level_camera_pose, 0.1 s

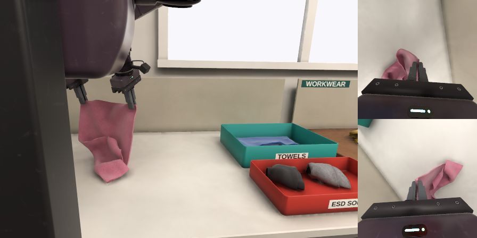R -164 159 805, 11 94 31, -35 33 -88, 4. L -369 159 882, 11 94 32, 36 -34 87, 4. Base. Camera 1210, 0 25 97, 100 -2 0
R459540451511594531465533412004 L408540471511594532536466587004 B500500500

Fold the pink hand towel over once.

R460530457512590541476543413000 L406530471512590542525457587000
